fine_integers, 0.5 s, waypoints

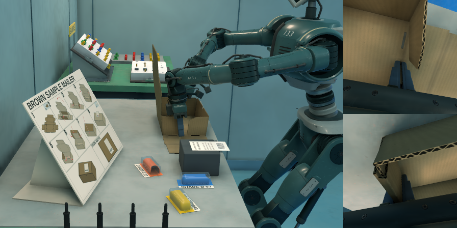R 502 -118 830, 38 2 -92, -4 100 1, 10. L 497 127 816, -14 -1 -99, -5 100 0, 2. Base. Camera 641 1765 1398, -6 -95 -30, -100 5 4
50153,-11807,82968,-563,27504,197,1000,49716,12729,81577,702,-29995,111,226,0,0,0

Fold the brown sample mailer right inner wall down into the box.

50120,-11669,80229,-487,27611,111,836,49509,12887,80107,539,-29780,131,0,-6,3,-1
